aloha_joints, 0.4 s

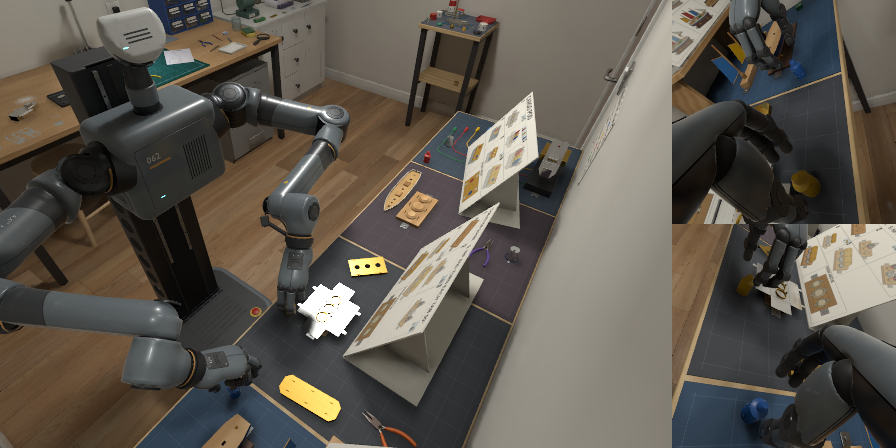R joints 50 84 -52 106 113 -55 -41, 560 -276 876, 0 -1 -100, 41 91 -1, 46, tips 17 15 124, 26 78 125, 6 78 125, -13 41 67. L joints 68 50 -73 117 63 -51 27, 518 -47 866, -1 -1 -100, -51 86 0, 47, tips 17 -15 124, 26 -78 125, 6 -78 125, -13 -40 67. Torso joints 567. Base. Camera 917 -446 1658, -40 59 -70, 81 59 3
[1.194, 0.876, -1.280, 2.037, 1.106, -0.882, 0.470, 0.49, 0.017, -0.015, 0.124, 0.026, -0.078, 0.125, 0.006, -0.078, 0.125, -0.013, -0.040, 0.067, 0.873, 1.466, -0.903, 1.845, 1.971, -0.962, -0.712, 0.48, 0.017, 0.015, 0.124, 0.026, 0.078, 0.125, 0.006, 0.078, 0.125, -0.013, 0.041, 0.067, 0.567, 0.000, 0.000, 0.000]

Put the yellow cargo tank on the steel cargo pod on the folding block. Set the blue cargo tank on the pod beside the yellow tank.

[1.132, 0.839, -1.326, 1.998, 1.007, -0.833, 0.482, 0.16, 0.017, -0.030, 0.124, 0.025, -0.062, 0.125, 0.006, -0.062, 0.125, -0.013, -0.040, 0.067, 0.838, 1.438, -0.966, 1.842, 1.934, -0.879, -0.738, 0.16, 0.017, 0.031, 0.124, 0.025, 0.063, 0.125, 0.006, 0.062, 0.125, -0.013, 0.041, 0.067, 0.568, 0.000, 0.000, 0.000]
